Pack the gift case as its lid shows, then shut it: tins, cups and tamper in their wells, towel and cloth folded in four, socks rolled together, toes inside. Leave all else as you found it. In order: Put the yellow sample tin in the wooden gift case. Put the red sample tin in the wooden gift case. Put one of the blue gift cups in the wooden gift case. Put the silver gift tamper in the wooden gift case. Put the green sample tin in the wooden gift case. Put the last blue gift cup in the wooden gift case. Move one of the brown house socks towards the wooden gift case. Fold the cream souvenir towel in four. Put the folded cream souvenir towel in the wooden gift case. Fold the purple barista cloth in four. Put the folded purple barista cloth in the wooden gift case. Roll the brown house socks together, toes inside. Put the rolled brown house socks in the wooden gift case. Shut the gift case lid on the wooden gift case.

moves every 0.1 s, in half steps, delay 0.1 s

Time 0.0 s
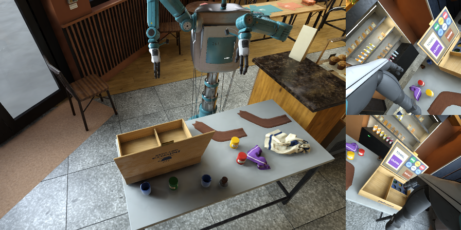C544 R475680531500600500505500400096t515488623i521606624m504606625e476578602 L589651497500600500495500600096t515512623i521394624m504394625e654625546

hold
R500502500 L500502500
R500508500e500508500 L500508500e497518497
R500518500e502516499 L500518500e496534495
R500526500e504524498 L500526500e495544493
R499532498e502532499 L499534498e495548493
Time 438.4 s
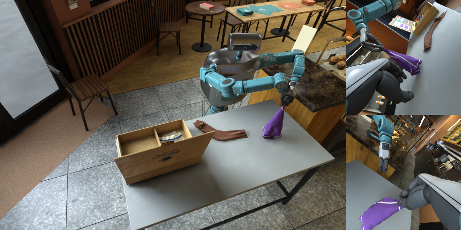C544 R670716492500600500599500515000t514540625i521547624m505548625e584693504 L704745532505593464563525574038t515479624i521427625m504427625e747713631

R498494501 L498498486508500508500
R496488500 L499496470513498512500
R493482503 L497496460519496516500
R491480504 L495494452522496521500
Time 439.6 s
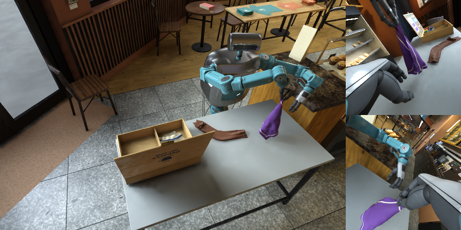C544 R666705494500600500599500515000t514540625i521547624m505548625e581688505 L700743509470595502551514585038t515479624i521427625m504427625e745725592

R491482504 L495496457519498520500
R495486504 L496498469514498514500
R496490502 L498500479509498507500
hold
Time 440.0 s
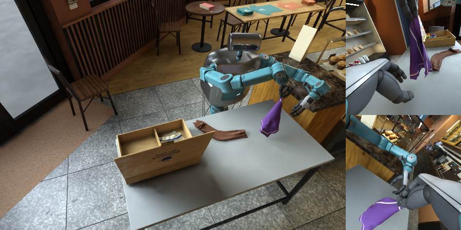C544 R664701494500600500599500515000t514540625i521547624m505548625e581686506 L698742501457589516549508587038t515479624i521427625m504427625e740726580

hold
hold
hold
L500500500
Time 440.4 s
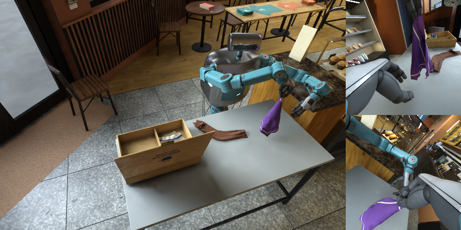C544 R664700495500600500599500515000t514540625i521547624m505548625e581686506 L698742499456588517548508587038t515479624i521427625m504427625e739725578

hold
hold
hold
hold
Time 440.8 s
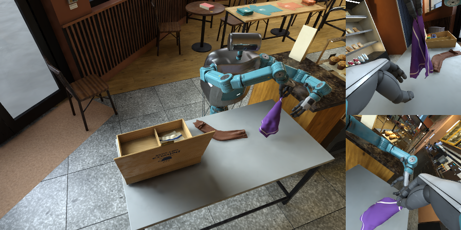C544 R664701494500600500599500515000t514540625i521547624m505548625e581686506 L698742499456588517548508587038t515479624i521427625m504427625e739725578

hold
hold
hold
hold
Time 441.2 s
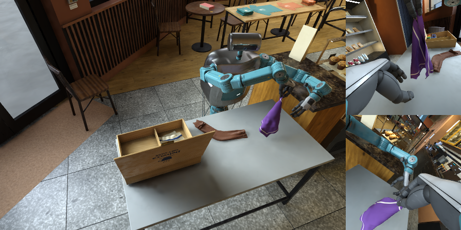C544 R664701494500600500599500515000t514540625i521547624m505548625e581686506 L698742499456588517548508587038t515479624i521427625m504427625e739725578

hold
hold
hold
hold
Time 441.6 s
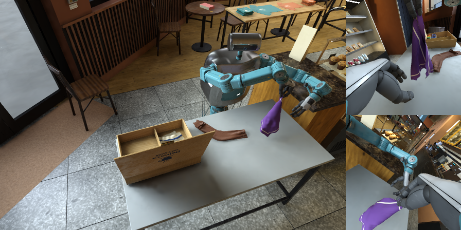C544 R664701494500600500599500515000t514540625i521547624m505548625e581686506 L698742499456588517548508587038t515479624i521427625m504427625e739725578

hold
hold
Le507480506
Le512466513
Re496492502 Le511458511
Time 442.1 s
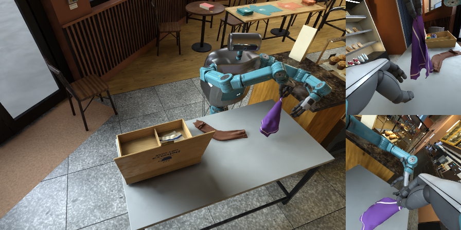C544 R664701494500600500599500515000t514540625i521547624m505548625e581686506 L698742499456588517548508587038t515479624i521427625m504427625e740724579

Le508460510
Le507456506
Le505460507
Le502462506
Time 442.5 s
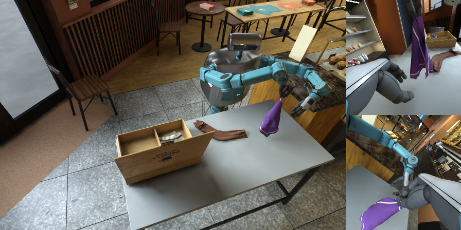C544 R664701495500600500599500515000t514540625i521547624m505548625e580685506 L698742499456588517548507587038t515479624i521427625m504427625e742715581

Le500460506
Le499460503
Le497462499
Le496462500
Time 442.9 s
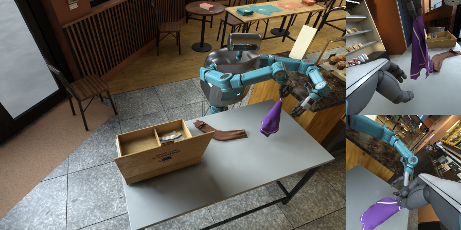C544 R664701495500600500599500515000t514540625i521547624m505548625e580685506 L698742500456588517548508587038t515479624i521427625m504427625e742706582

hold
hold
hold
hold
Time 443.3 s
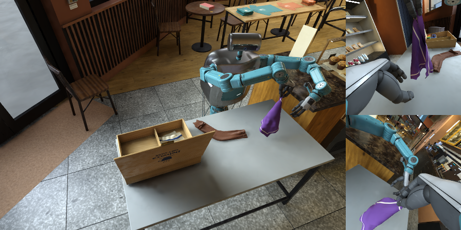C544 R664701495500600500599500515000t514540625i521547624m505548625e580685506 L698742499456588517548508587038t515479624i521427625m504427625e741702582

hold
L492502501502496506500t500499500i500501500m500501500e500496500
L484506502506490508500
L474510504510482513500
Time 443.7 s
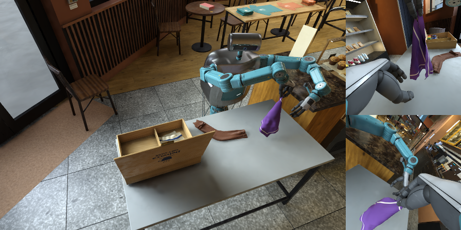C544 R664701495500600500599500515000t514540625i521547624m505548625e580685506 L697742500453587517546508588037t515479624i521427625m504427625e741701582

L464514506512476519500
L457516507513474521500
L457516507513474521500
L459516506512476519500
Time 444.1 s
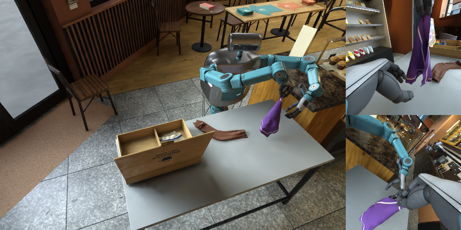C544 R664701495500600500599500515000t514540625i521547624m505548625e580685506 L690744501441580516532505595036t515479624i521428625m504428625e743702585

L461518505511478517500
L466522506506486510500
L470524506502494506500
L474526504501498502500e497498493
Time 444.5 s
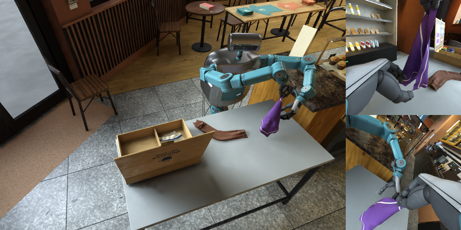C544 R664701495500600500599500515000t514540625i521547624m505548625e580685506 L681748502431571512517500599036t515479624i521428625m504428625e743703587

L476526504
L476524504
L476524504
L480520504
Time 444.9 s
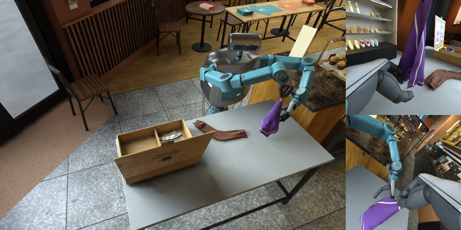C544 R664701494500600500599500515000t514540625i521547624m505548625e580685506 L675753503430570511516500599036t515479624i521428625m504428625e743704585

L488514503
L494506500
hold
hold
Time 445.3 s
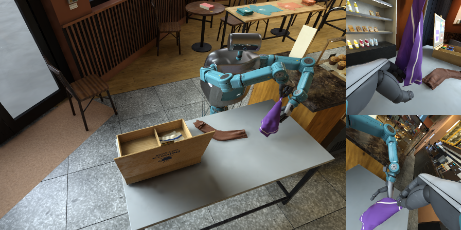C544 R664701495500600500599500515000t514540625i521547624m505548625e580685506 L672757503430570511516500599036t515479624i521428625m504428625e742704583

hold
Lt500495500i500504500m500505500
hold
Lt500495500i500504500m500505500
Lt500496500i500504500m500505500
Lt500496500i500504500m500505500
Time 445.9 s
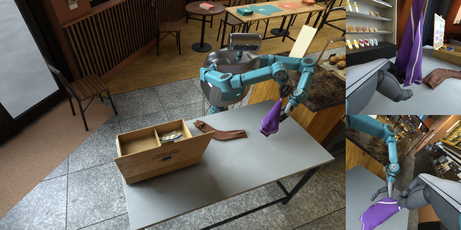C544 R664701494500600500599500515000t514540625i521547624m505548625e580685506 L672757503430570511516500599027t515474624i521431625m504433625e742704583

Lt500496500i500504500m500505500
Lt500496500i500504500m500505500
Lt500496500i500504500m500505500
Lt500496500i500505500m500505500
